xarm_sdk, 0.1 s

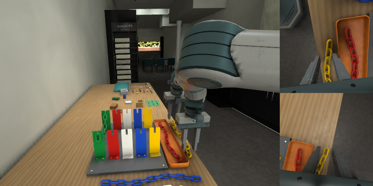R 840 -78 42, 20 -16 -97, -61 -79 0, 36. L 638 107 13, 7 -6 -100, 66 75 0, 37. Camera 366 682 437, 68 -69 -27, -72 -70 -3
right.set_servo_cartesian([840.1, -77.7, 41.9, 179.8, -15.0, -37.6])
right.set_gripper_position(239)
left.set_servo_cartesian([637.5, 107.2, 13.5, 179.8, 5.3, 139.0])
left.set_gripper_position(247)

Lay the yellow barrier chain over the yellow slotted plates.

right.set_servo_cartesian([840.0, -77.7, 42.2, 179.8, -15.1, -37.6])
left.set_servo_cartesian([621.2, 121.8, 12.3, 179.8, 5.3, 139.0])
